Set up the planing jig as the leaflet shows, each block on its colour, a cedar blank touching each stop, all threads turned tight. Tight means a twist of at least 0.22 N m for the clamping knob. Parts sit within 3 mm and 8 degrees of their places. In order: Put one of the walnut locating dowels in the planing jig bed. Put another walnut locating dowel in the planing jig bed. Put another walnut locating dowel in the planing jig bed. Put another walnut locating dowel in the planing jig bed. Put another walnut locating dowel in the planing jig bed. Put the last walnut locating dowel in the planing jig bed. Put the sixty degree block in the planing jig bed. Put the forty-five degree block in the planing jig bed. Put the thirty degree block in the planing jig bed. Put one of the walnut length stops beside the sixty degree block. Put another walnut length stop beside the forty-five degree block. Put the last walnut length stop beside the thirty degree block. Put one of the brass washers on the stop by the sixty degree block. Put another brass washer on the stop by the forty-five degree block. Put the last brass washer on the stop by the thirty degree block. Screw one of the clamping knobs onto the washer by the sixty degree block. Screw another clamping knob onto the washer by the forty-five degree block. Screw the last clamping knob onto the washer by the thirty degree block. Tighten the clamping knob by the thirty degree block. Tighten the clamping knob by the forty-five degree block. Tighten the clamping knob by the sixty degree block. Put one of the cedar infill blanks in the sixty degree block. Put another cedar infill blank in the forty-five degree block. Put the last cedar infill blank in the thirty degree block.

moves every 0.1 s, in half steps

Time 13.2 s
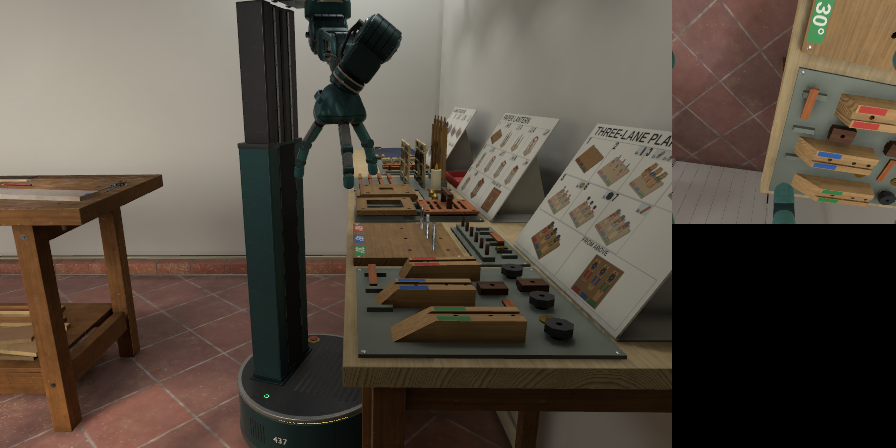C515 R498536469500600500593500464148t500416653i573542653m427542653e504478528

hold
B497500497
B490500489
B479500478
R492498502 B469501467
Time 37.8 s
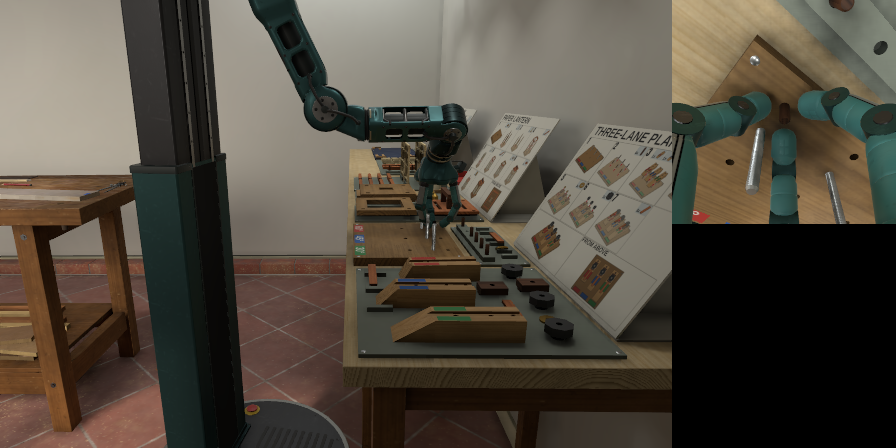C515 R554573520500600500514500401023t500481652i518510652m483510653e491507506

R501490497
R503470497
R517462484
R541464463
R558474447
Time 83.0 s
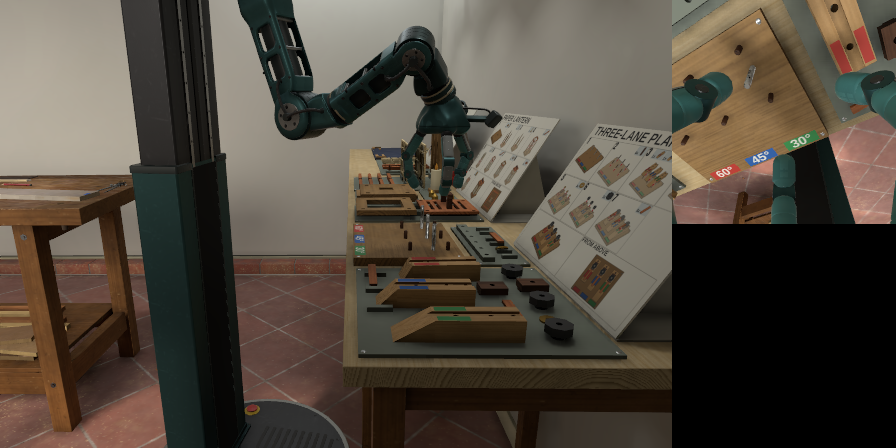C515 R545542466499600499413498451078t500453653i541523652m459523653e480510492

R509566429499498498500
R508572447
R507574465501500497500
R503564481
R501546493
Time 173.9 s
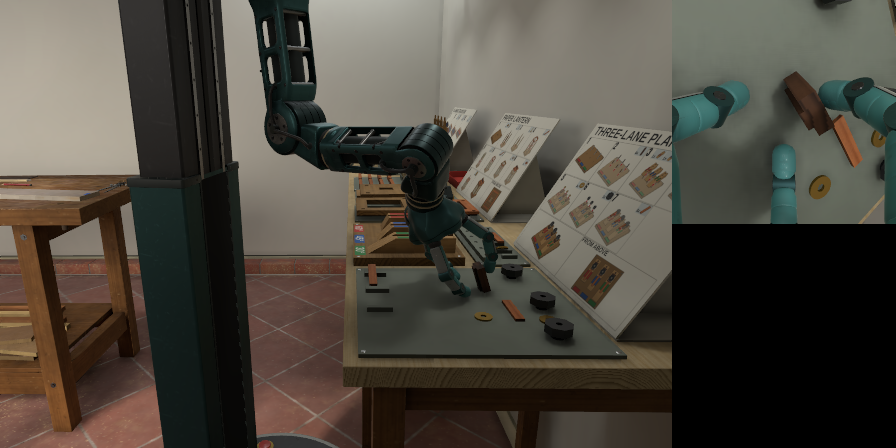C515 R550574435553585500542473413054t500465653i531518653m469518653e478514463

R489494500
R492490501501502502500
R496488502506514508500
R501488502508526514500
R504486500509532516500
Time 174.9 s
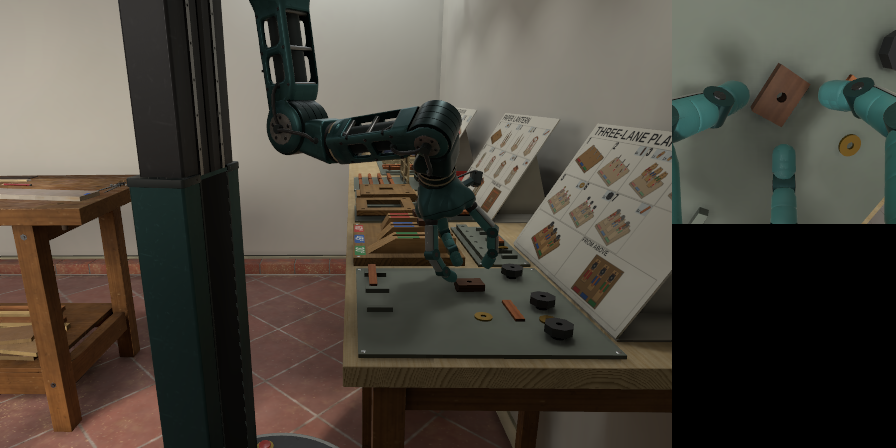C515 R549569435531595492506490401054t500465653i531518653m469518653e479514462

R504494498511532515500
R504494498511532515500
R503494501509532516500
R503496501509532516500
R504496498509534516500
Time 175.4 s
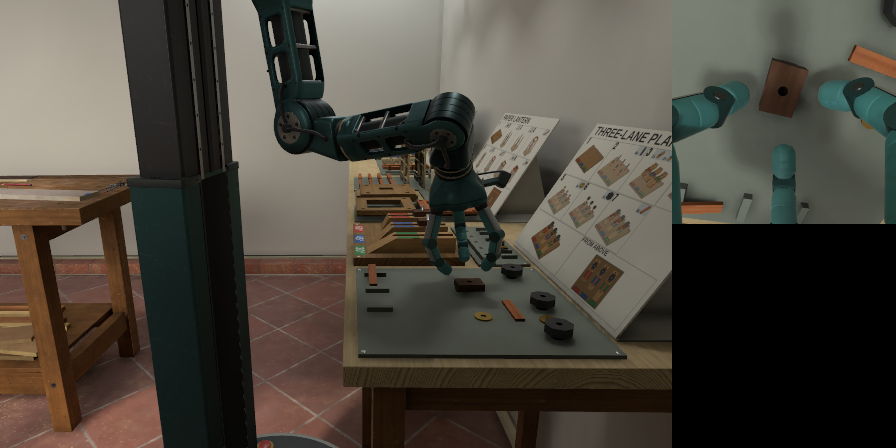C515 R549568435514599494476498403054t500465653i531518653m469518653e483513460

R504498498509534516500
R502498499511532515500
R502498499511530515500
R502500499506518508500
R500500500501506502500
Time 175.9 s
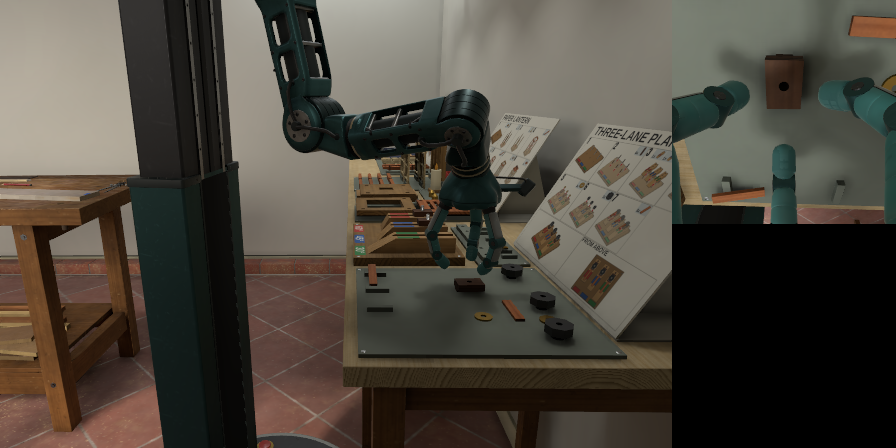C515 R549567435500600500450500413054t500465653i531518653m469518653e487513457

hold
hold
R503514501t500501500i499499500m501499500
R507530501t500505499i494496498m506497498
R506534500t500501500i499499500m501499500
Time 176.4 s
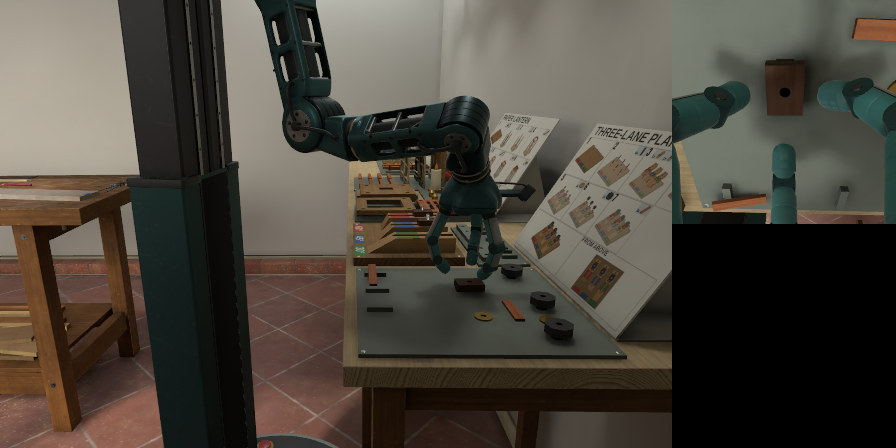C515 R550570435500600500450500413051t500466652i529517652m471517652e487513457

R502532499
R500524500500500500500
R500518500
hold
R500502500
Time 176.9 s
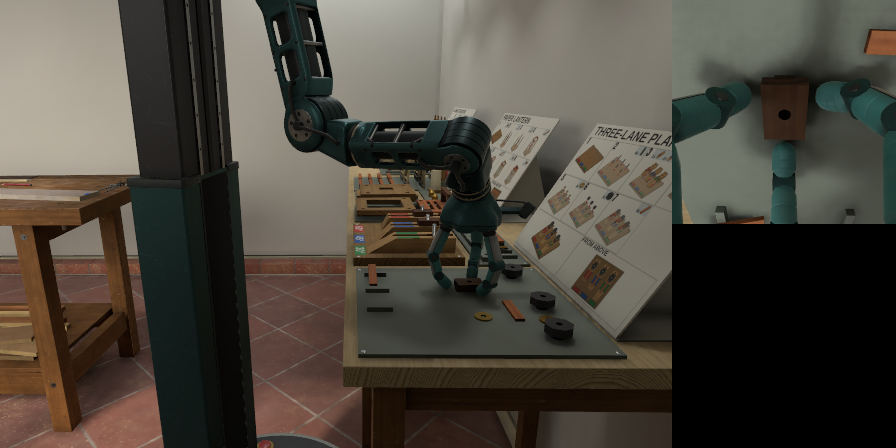C515 R550576435500600500450500413051t500466652i529517653m471517653e488512457

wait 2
Rt500505500i495497500m505497500
hold
Rt500505500
Rt500505500i495497500m505497500
Rt500505500i495497500m505497500
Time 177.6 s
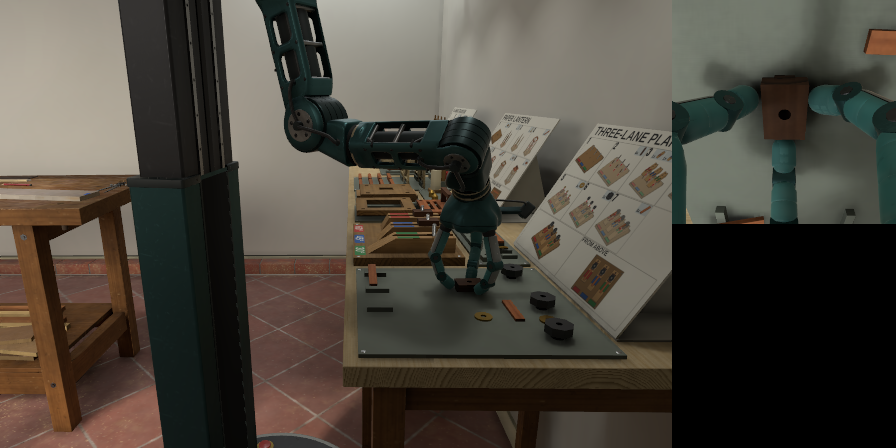C515 R550576435500600500450500413039t500472652i524514653m476514653e487512457

Rt500505500i495497500
Rt500501500i499499500m505497500
Rt500503499i496498498m504498498
Rt500506497i491495496m508496496
Rt500507497
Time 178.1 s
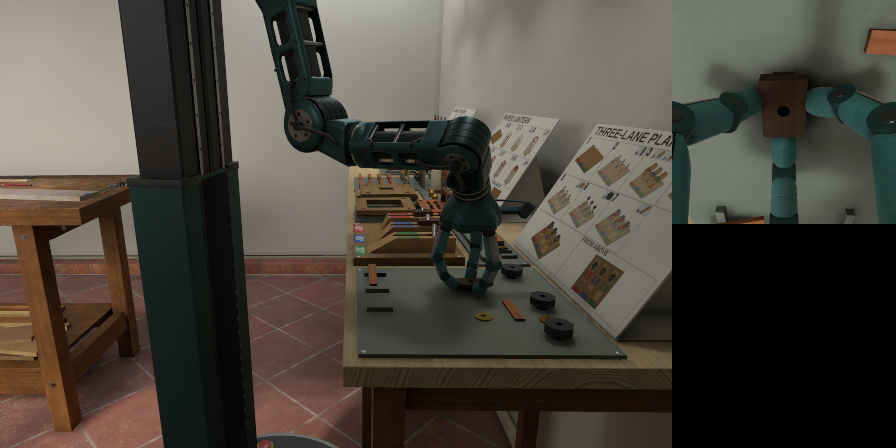C515 R550576435500600500450500413031t500475653i521512653m482511652e487512457

Rt500507497i491494496m504497498
Rt500507498m503498499
Ri491494496
Ri492494497
hold
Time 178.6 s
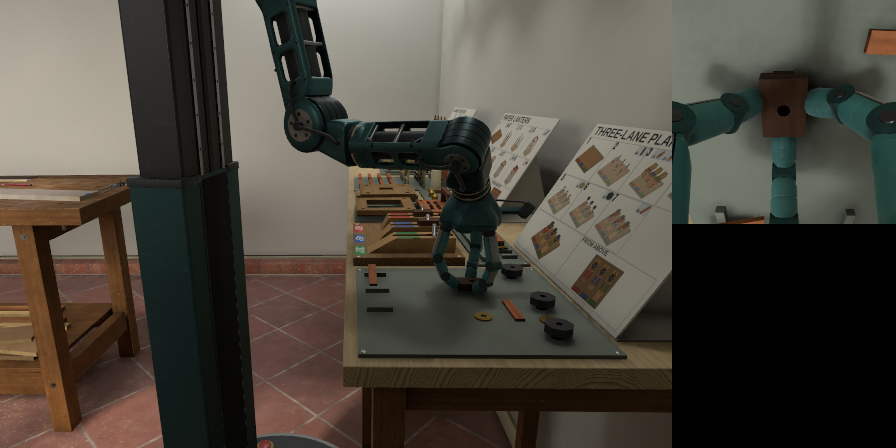C515 R550576435500600500450500413030t500476652i521512652m482510651e487512457

R500494500i492494497
R500484500i492494496
R499474509i492493496
R496464521i492493496
R494458542500502500500i492493496
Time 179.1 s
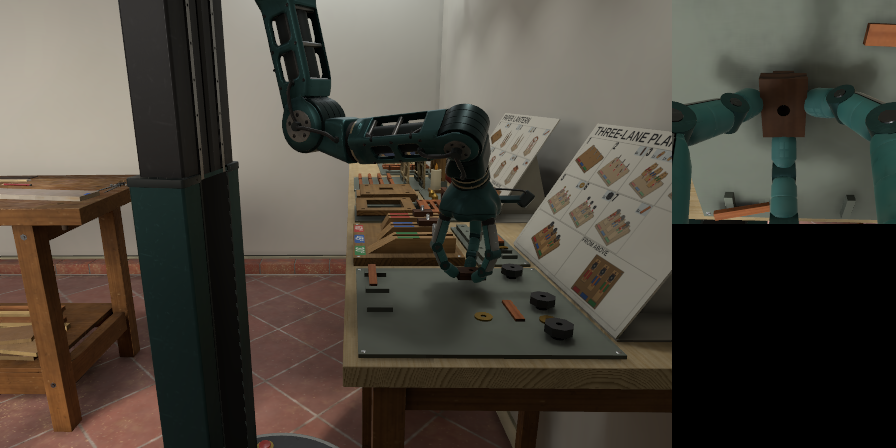C515 R550571437500600500450500413029t500475652i521512652m482510651e486513458

R490456565i492493496
R489458581500502500500i492493496
R489464587i493493496m503498499
R488468590500502500500i493493496m502498499
R488472590i493492496
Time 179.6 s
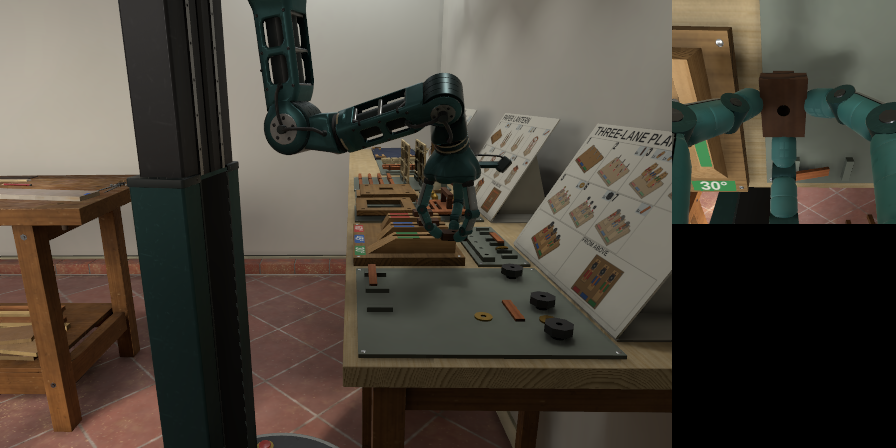C515 R547560458500600499448499414030t500475652i521512652m482510651e476514466

R489478587503504501500i493492496
R489486581i493492497m502499500
R491494567502502499500i493492497
R494502548t500506498i494493497m501500500
R495506528t500505498i494494497
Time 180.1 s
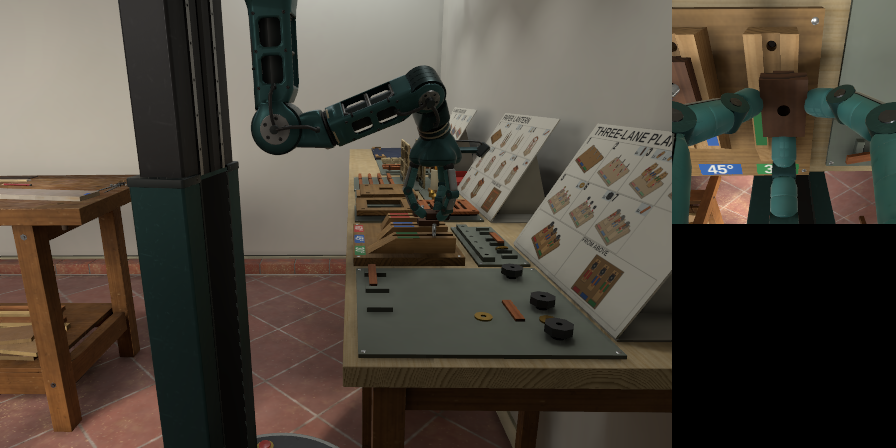C515 R544557478500600499446500416030t500475652i521512653m482510652e470514468

Ri495494497
R500502500i495494497
Ri494494497
Rt500506498i494493497
R501502502499500498500i494493497
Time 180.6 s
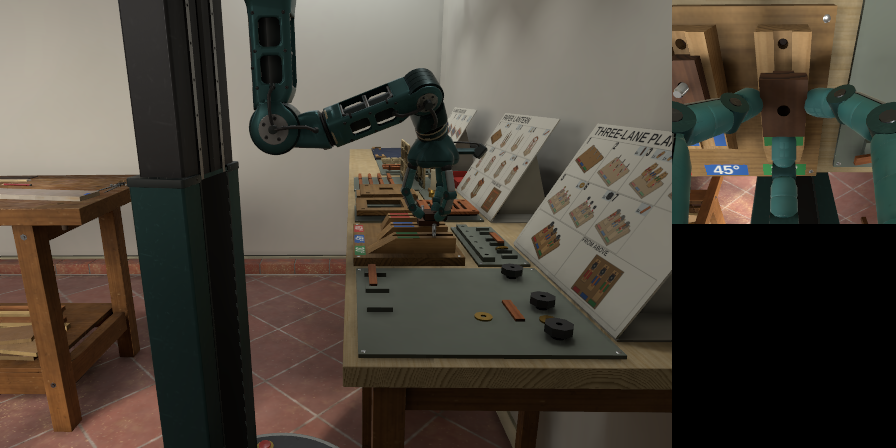C515 R543557479500600500446500416030t500475652i521512652m482510652e469514468

R501506502498500496500i494494497
R500508500498500496500i494494497
R502508499i494494497
R500506500i494494497
R500506500i494494497
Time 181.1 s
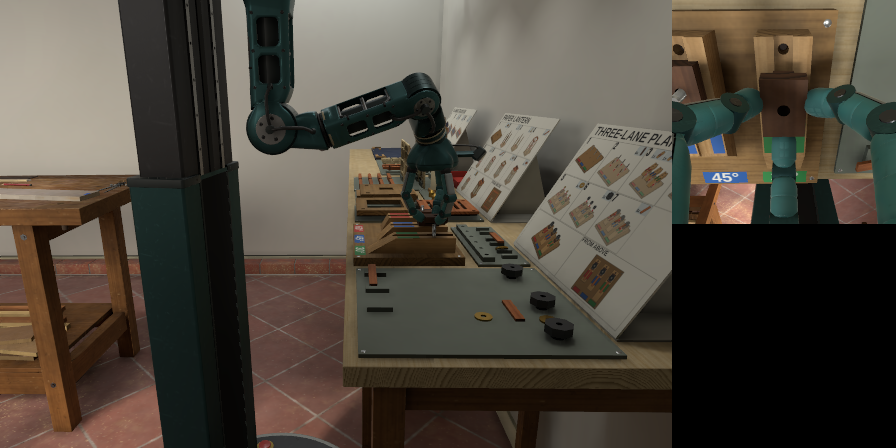C515 R544559480502600499446500416030t500475652i521512652m482510652e468514468

R500508500i494494497
R500508500i494494497
R500506500t500505498i495494498
Ri495494498
Ri495494498
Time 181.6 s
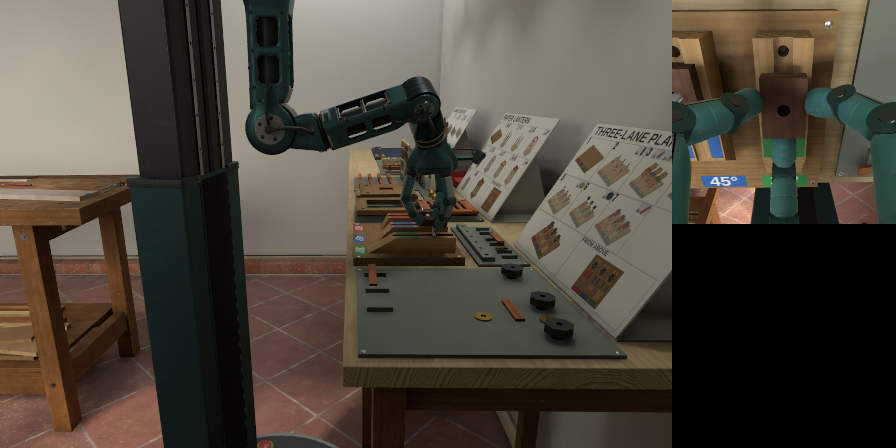C515 R544561480502600499446500416030t500475652i521512653m482511652e468514468

Rt500506498i494493497
Ri494493497
R500504500i494493497m501500500
R500510500t500505498i494494497
R500516500i494494497
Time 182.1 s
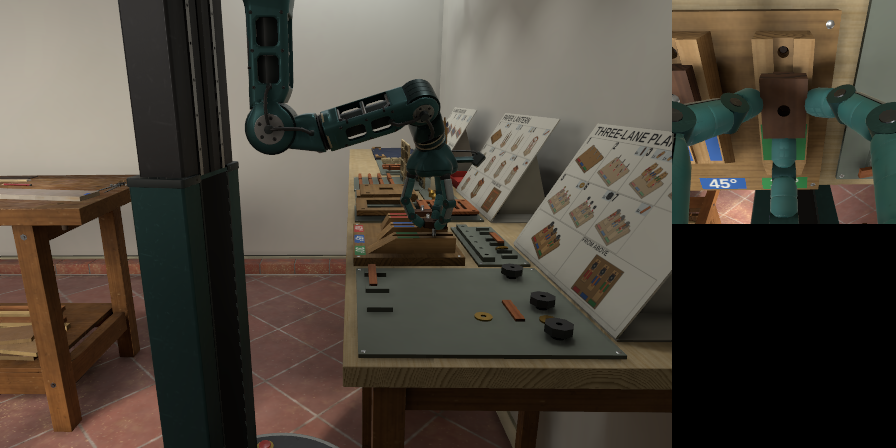C515 R544562480502600499446500416030t500475652i521512652m481511652e468514468

R500516500i494494497
R502514499i495494497
R502510499i495494497
R502508499i495494497
R500508500i495494498
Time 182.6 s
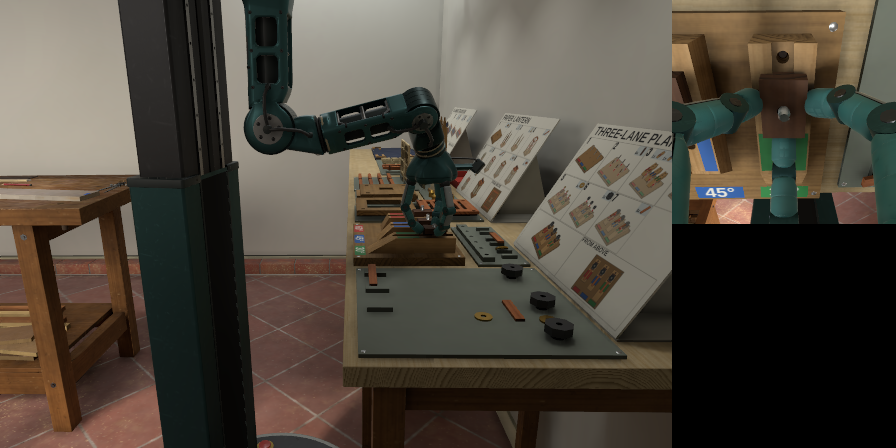C515 R543566480502600499446500416030t500475652i521512652m481511652e467514468

R500506500i495494498
R503506501i495494498
Ri494494497
Ri495494498
Ri494494497
Rt500506498i493493497m502498499
Rt500507498i493492497m503498499
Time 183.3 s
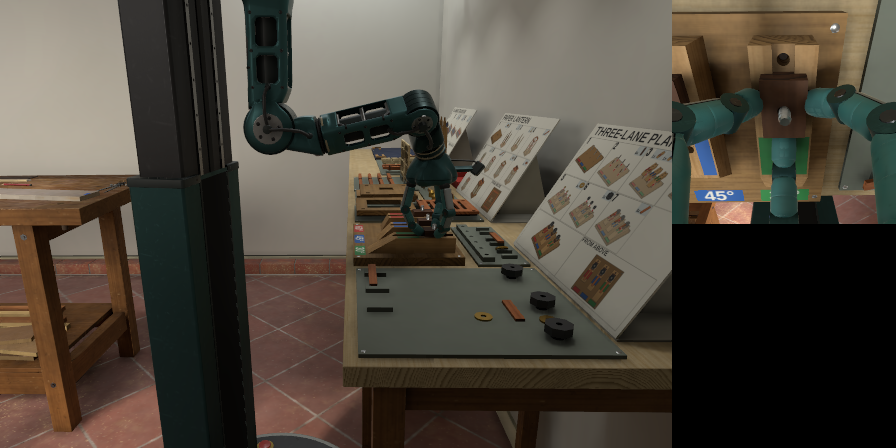C515 R544566480502600499446500416030t500476652i521512652m482511652e467514468

Rt500503499i496496498m502499499
Rt500499500i500500501m499500500
Ri501501500m499501500
Rt500498500i502501500m498501500
Rt500498500i502501500m498501500
R500502500t500497500i503502500m497502500
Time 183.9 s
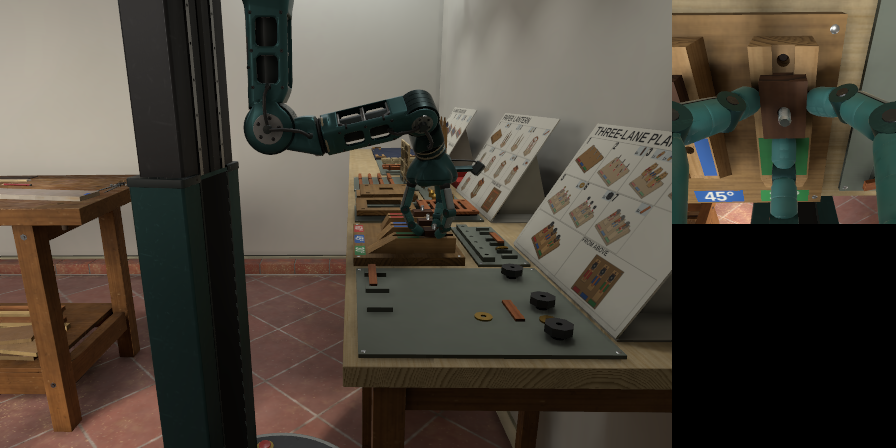C515 R544566480502600499446500416034t500473652i522513652m480512652e467514468

Rt500492500i508505500m491505500
Rt500494500i509505500
Ri509505500
Ri503502500
Ri499500500
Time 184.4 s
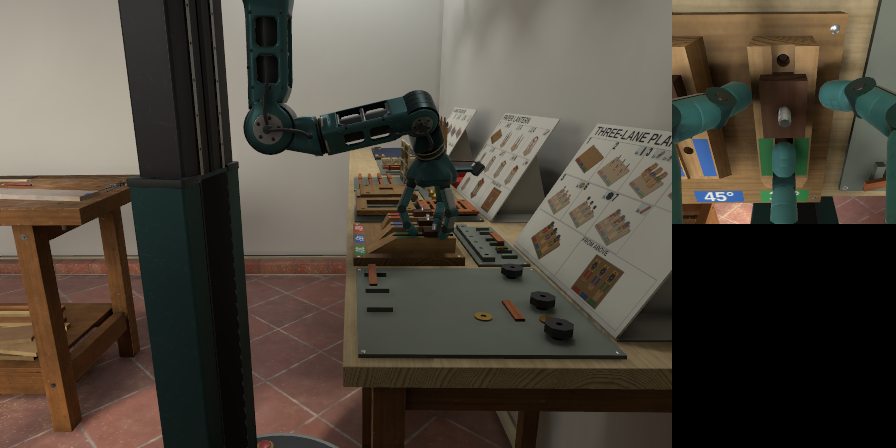C515 R544567480502600499446500416052t500466652i531518652m471517652e467514468

hold
R500490500
R503472501
R513456501
R527448502502500504500
R534450503
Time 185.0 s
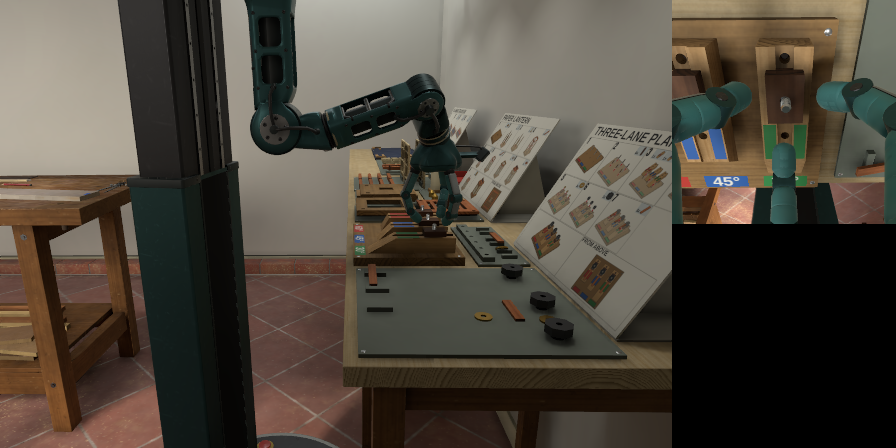C515 R546558480502600500446501416051t500466652i530517652m471517652e472514468

R533462501
R522478501501500502500
R509492501
hold
hold
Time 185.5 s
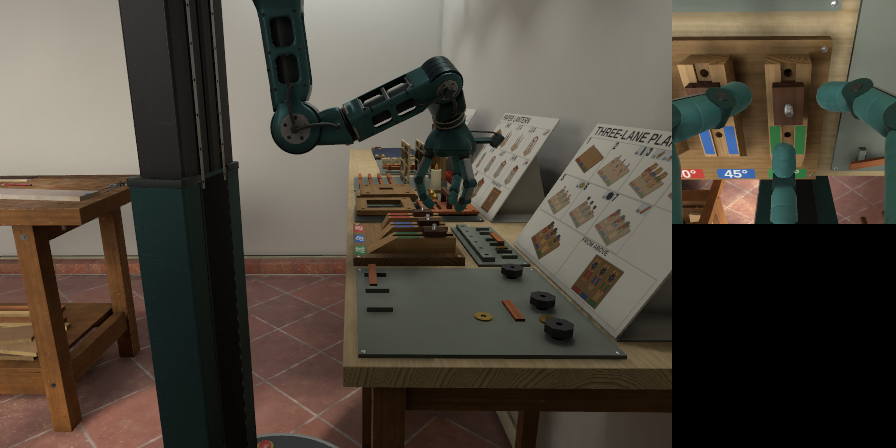C515 R551552480500600500446500416051t500466652i530517652m471517652e479514467

hold
Rm499500500
Rt500493502i506504502m493504502
Rt500478504i520512504m479512504
Rt500462502i534520502m466520502
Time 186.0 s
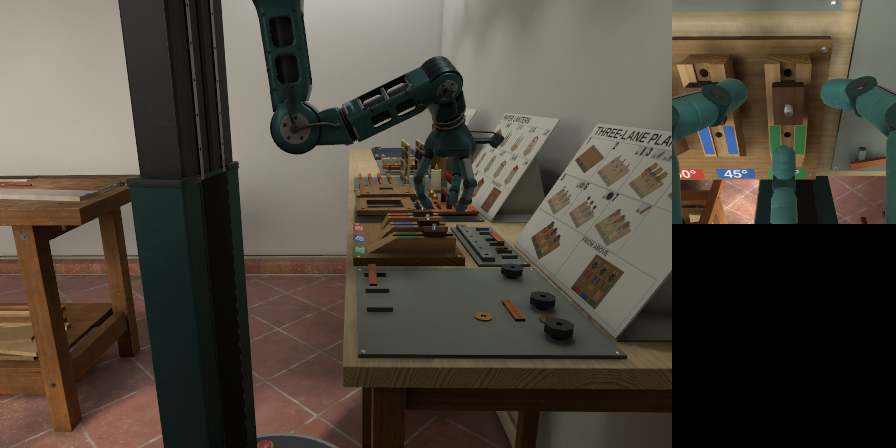C515 R551553480500600500446500416067t500458655i536521654m464521655e479514467

Rt500457498i537521498m464521498
Rt500471496i526515496m474515496
Rt500485497
hold
hold
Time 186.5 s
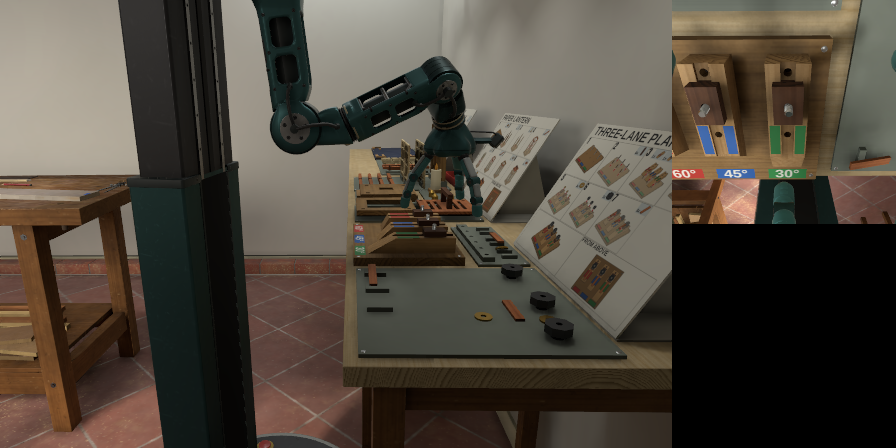C515 R551553480500600500446500416148t500416653i572542653m427542653e479514467

hold
R502492499500494500500t500507500i498499500m502499500
R504484500500490500500t500513500i493496500m507496500
R509480501500488500500i490494500m510494500
R515478500500484500500t500509500i490494500m509495500
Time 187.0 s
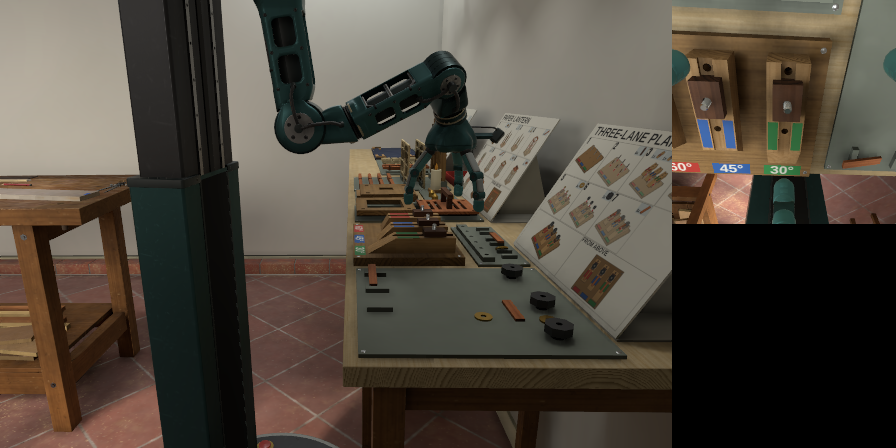C515 R552550480500600500452500412134t500427653i566538653m434538653e481514467

R522478501500482500500t500505500i490494500m509495500
R529480501500480500500t500505500i490494500m509495500
R533484501500478500500t500504500i490494500m509495500
R535488500501478502500t500506500i490494500m509495500
R537492500501480502500t500507500i490494500m509495500
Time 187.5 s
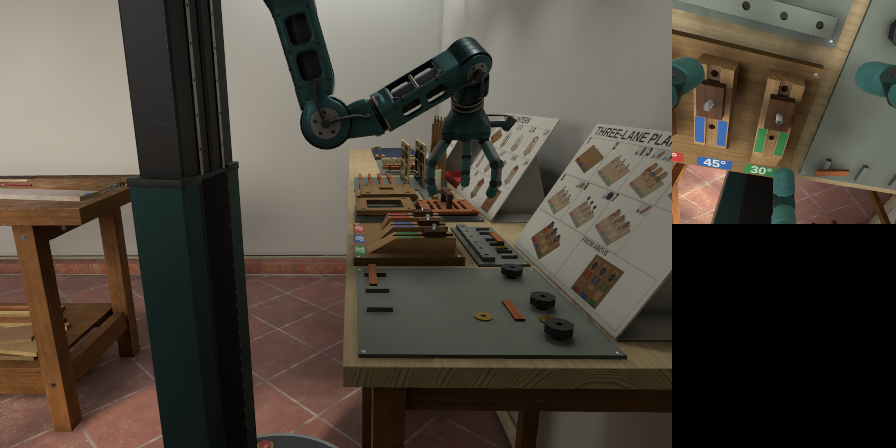C515 R560545481500600500470500405107t500435653i551529653m447531653e494512467

R537496500500480500500t500508500i490494500m509495500
R537502500499478498500t500508499i490494499m509495499
R536506502500478500500t500508499i490494494m510494499
R534510503500480500500t500508500i490494490m510494495
R533514501500480500500t500508500i489494485m510494490
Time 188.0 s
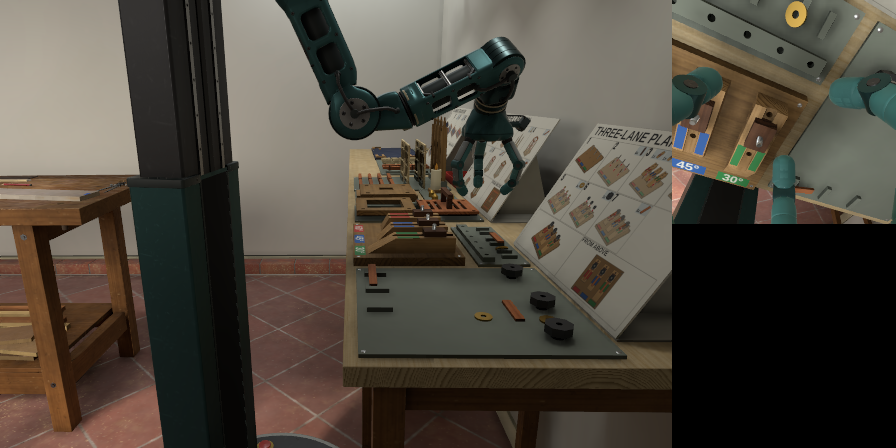C515 R570546481500600500490500401076t500447652i535520647m461522651e505508466

R530518500500478500500t500511497i490494489m511494486
R529522501500478500500t500512492i491495493m510494488
R526526500500478500500t500511489i497498498m509495493
R522528501499478498500t500512487i497498499m503498497
R518530501499480498500t500511491m503498499
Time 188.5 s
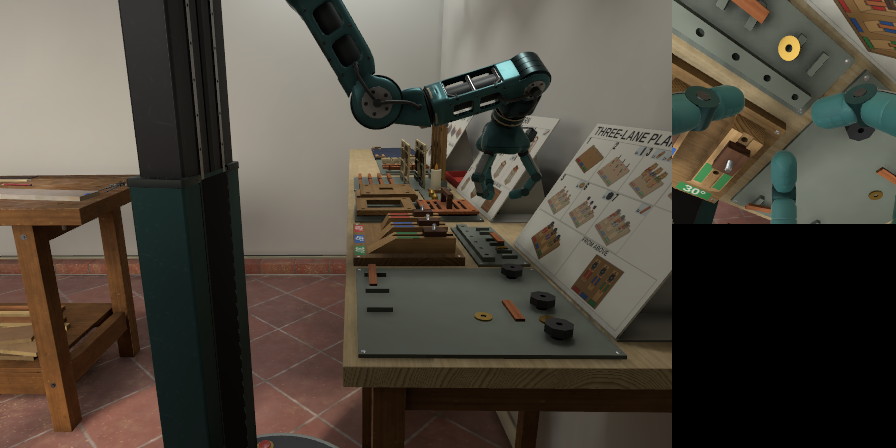C515 R578552481500600500511500401045t500465641i524514636m476514636e514503466

R515532500500480500500t500508497i499500500m501500500
R515532500502478499500t500499504i495497498m506497498
R513534499502478499500t500494503i499500500m501499500
R509534501500480500500t500500498
R506536500500480500500t500505496
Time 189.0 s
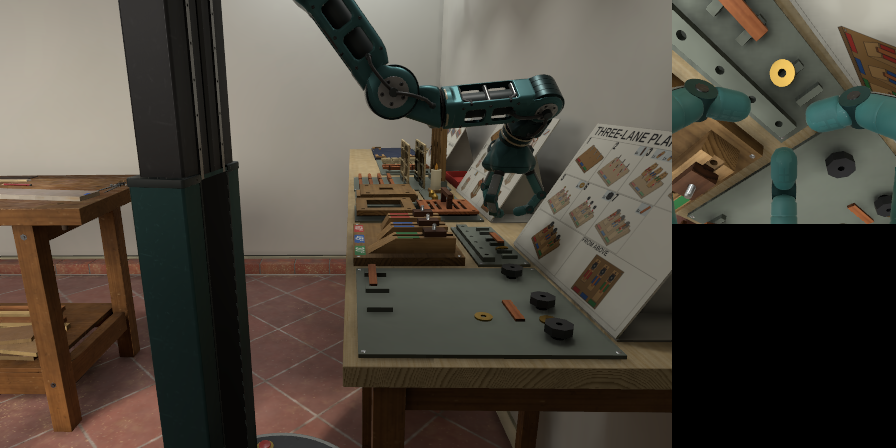C515 R581562481499600500530500405039t500467640i522512636m478512636e521499466

R504534500499480498500t500512494i495497497m505497497
R503532501499480498500t500503499i501500501m499500501
R502528499500484500500
R502520499500488500500i503502502m497502502
R500510500
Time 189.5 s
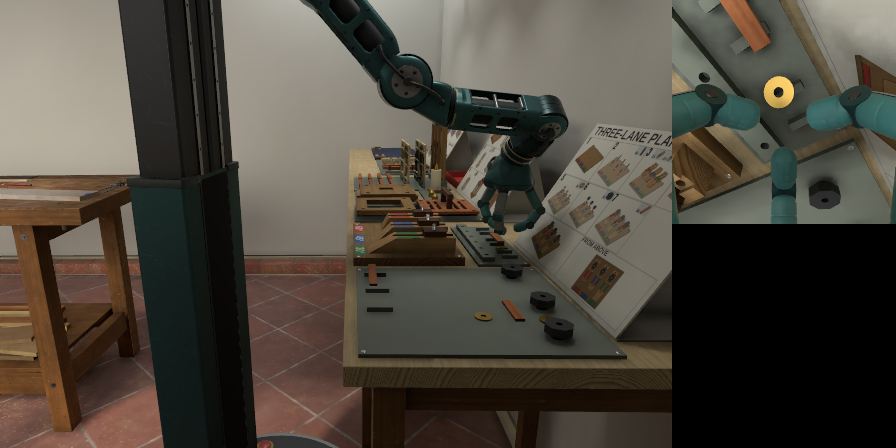C515 R582570481500600500546500411035t500474637i522513637m478513636e527495467

R500504500500498500500
hold
hold
R504506494491500495500
R511516489481500491500
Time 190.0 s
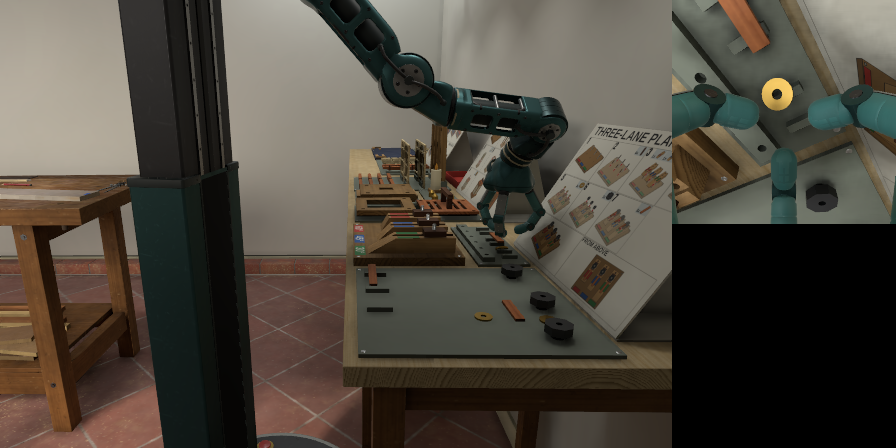C515 R583571481501600498547497412036t500473637i523513637m477513637e526495467

R514520487478500490500
R512520488478500490500
R508520492486500493500
R501520497
R501516497499500498500
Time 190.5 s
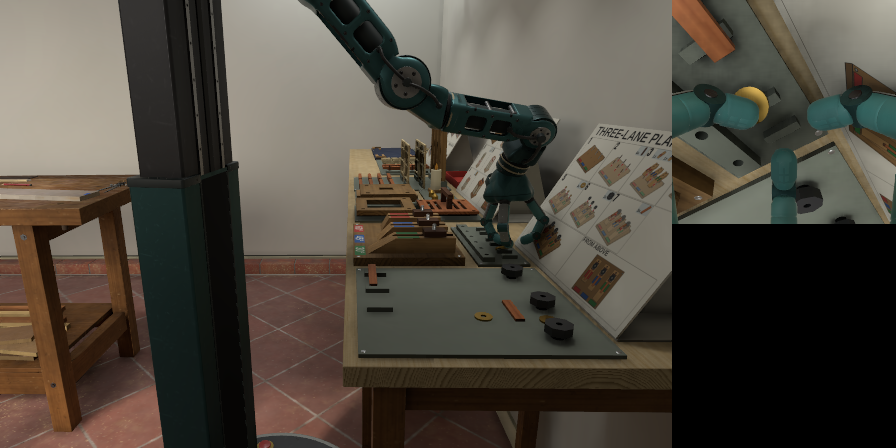C515 R585577478509598483546481413036t500473637i522513636m477513637e526496470

R501512497
R501508497
R501506497
R501504497i502501501
R501502497t500501500
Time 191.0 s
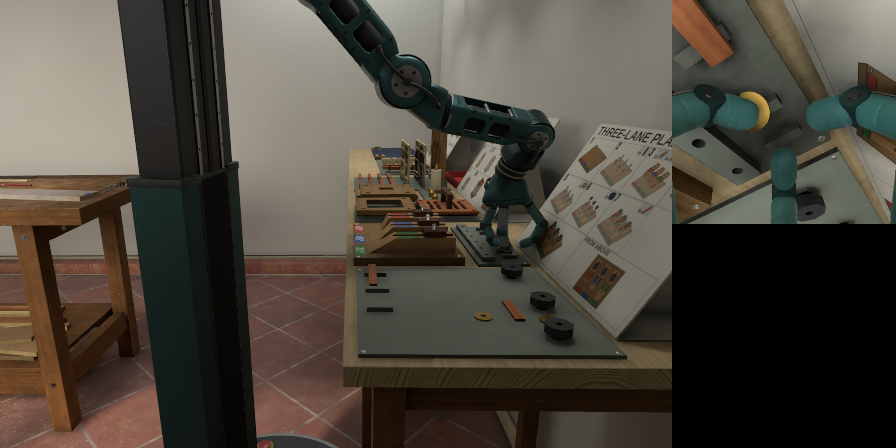C515 R585578478510598483546481413036t500473636i522513636m477513637e526495470

R500500496
R501500493
R501500491
R499500492t500501501
R499502492i502501500
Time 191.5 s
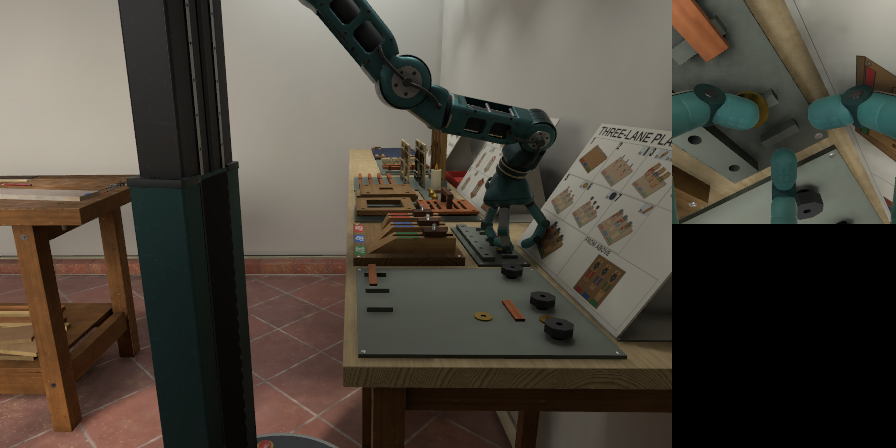C515 R585578477509598483546481413036t500474636i523513637m477513637e526496469

R499502492
R499502492i501500500
R500502494t500499501
hold
Rt500498501
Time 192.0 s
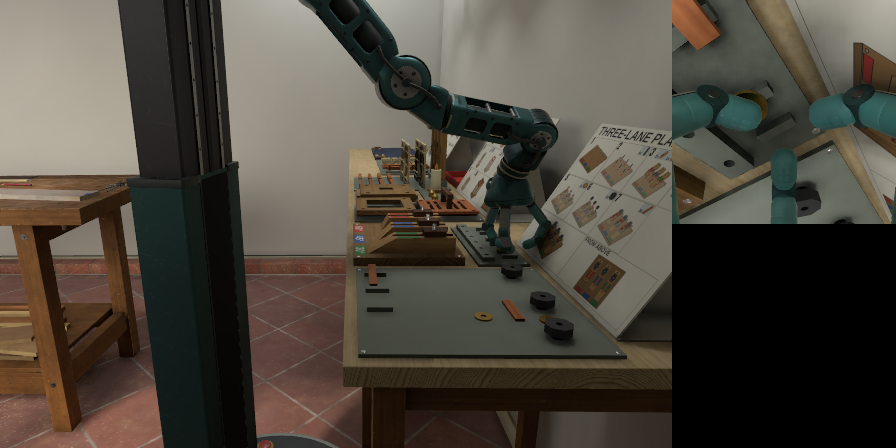C515 R585578475509598483546481413036t500475636i523513636m477513637e526496469

R499498498
R499494498i500500501
R500490500i499500500
R499486503503500501500
R494480511509500505500t500500499
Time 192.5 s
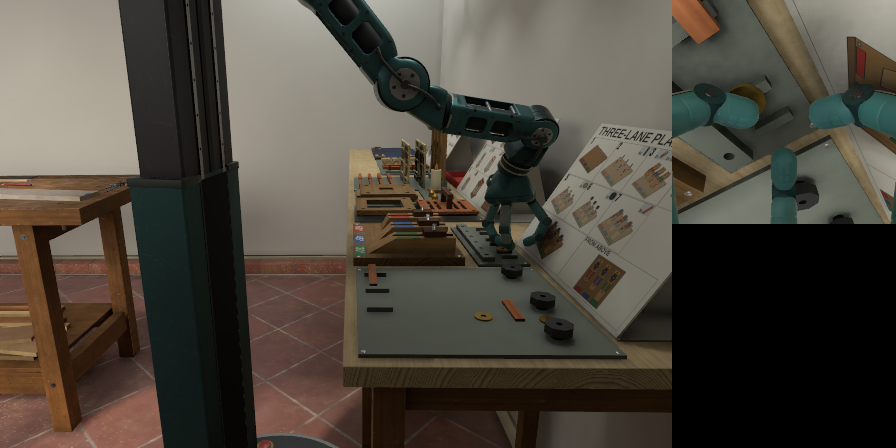C515 R585576475509598484546482413037t500473637i523513637m477513637e525496468

R489478520517500510500
R487476525522500510500
R489478524522500510500
R493488514514500507500
R498496505
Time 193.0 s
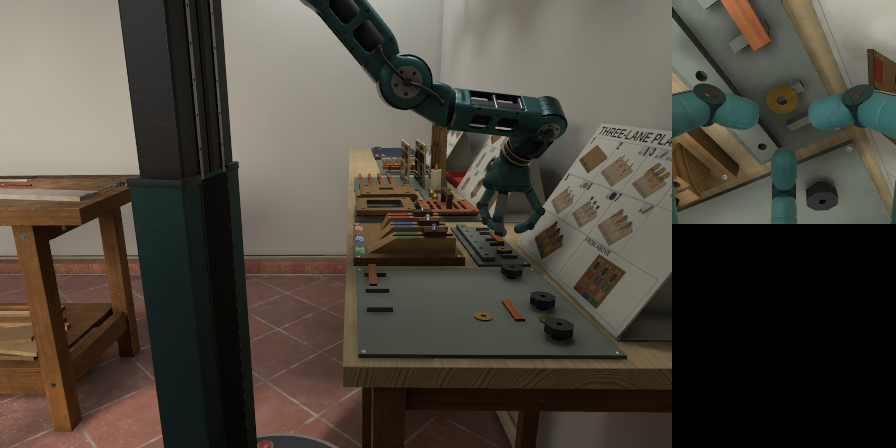C515 R582570481501600500547500412037t500473636i523513637m477513637e526495467

hold
hold
R499516498
R499530498
R501534497
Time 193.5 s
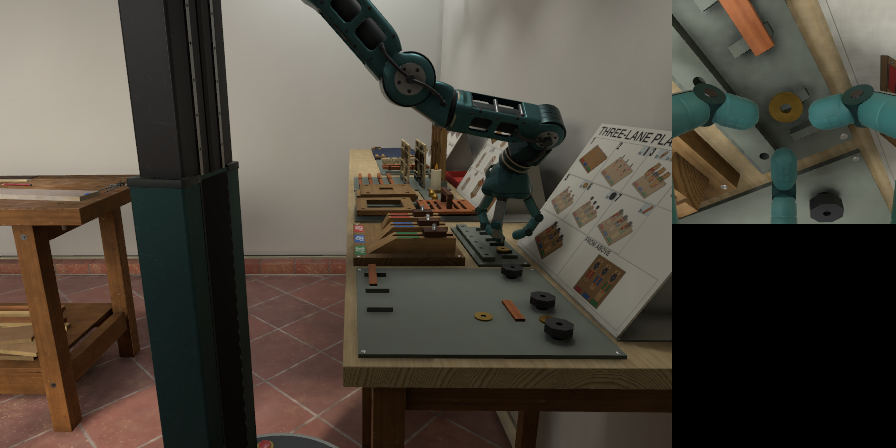C515 R582574481500600500547500412037t500473636i523513637m477513637e527494467

R501532497
R500526500
R501518502
R500510500
hold
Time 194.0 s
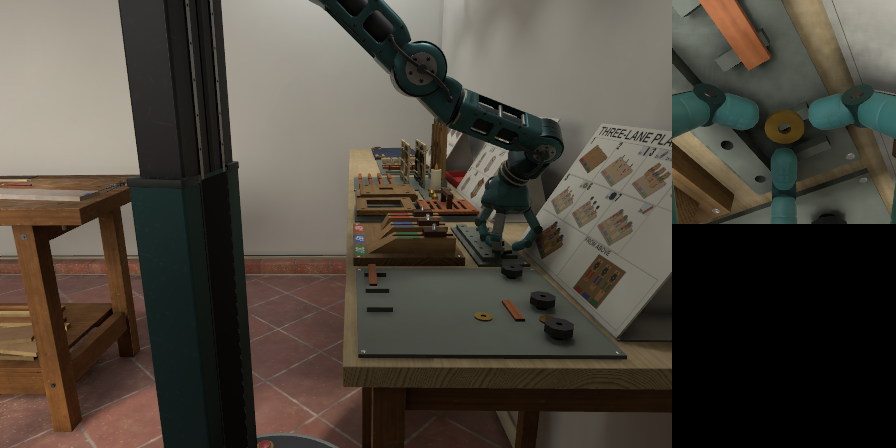C515 R582580481500600500547500412037t500473636i523513637m478513636e532490467

R500500500
hold
Rt500503500i497498500m502499500
Rt500505500i495497500m504498500
hold
Rt500504500i500500499m504498500
Rt500503500i500500499m504498500
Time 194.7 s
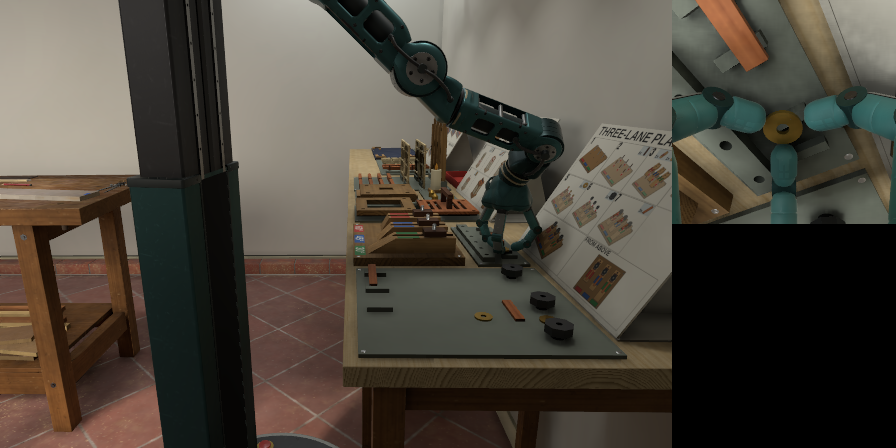C515 R582580481500600500547500412028t500478636i520512637m481511636e532490467

Rt500503500m504498500
Rt500503500m504498500
Rt500503500m504497500
Rt500504500m504497500
Rt500500499i497498498m502499498
